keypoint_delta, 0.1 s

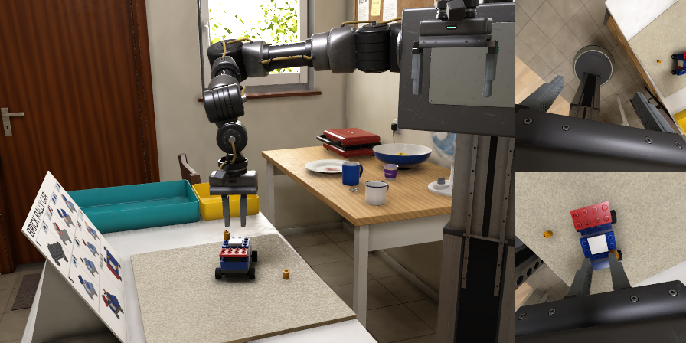R -65 422 1136, 0 100 -1, -100 0 6, 27. L 346 95 906, 0 100 0, -82 0 57, 110. Base. Camera 560, -1 25 97, 100 3 0

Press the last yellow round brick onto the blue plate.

R551502475506500502496501503 L501500499499500501499500501 B500500500
